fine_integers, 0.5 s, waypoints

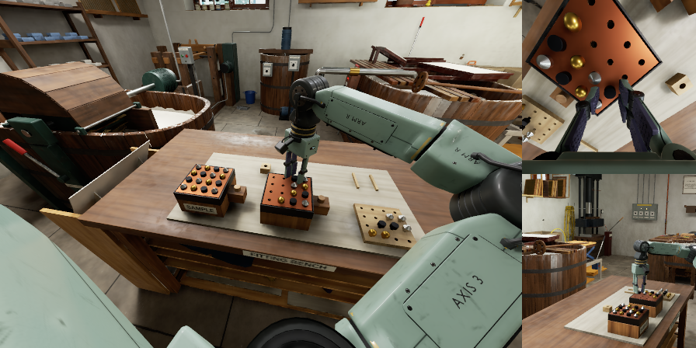R 655 165 125, 0 0 -100, 42 91 0, 32. Base. Camera 229 43 485, 66 39 -64, 51 -86 0
65471,16492,12524,6772,30667,37,3181,0,0,0

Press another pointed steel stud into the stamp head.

66384,12206,16317,6768,30662,42,3182,2,-11,0
